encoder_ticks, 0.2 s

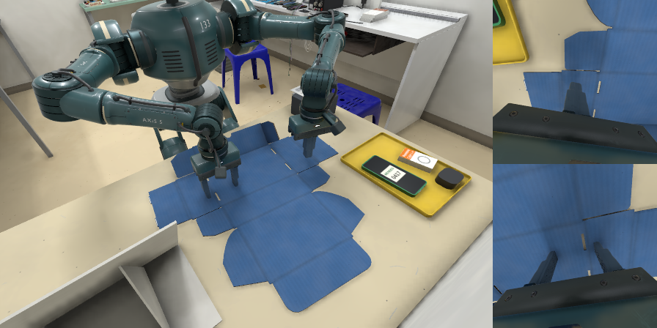R joints 96 25 -106 88 96 -77 62, 494 -95 15, 0 0 -100, 0 -100 0, 70. L joints 94 32 -99 83 94 -84 37, 527 163 42, -1 0 -100, -21 -98 0, 0. Torso joints 248. Base. Camera 942 -224 518, -67 31 -68, 47 88 -7
3140,2335,844,3052,3140,1174,2748,70,3117,2417,926,2989,3123,1090,2474,0,248,0,0,2048

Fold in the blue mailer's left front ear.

3126,2334,838,3049,3137,1185,2744,70,3093,2392,930,2853,3120,1093,2450,1,247,0,0,2048
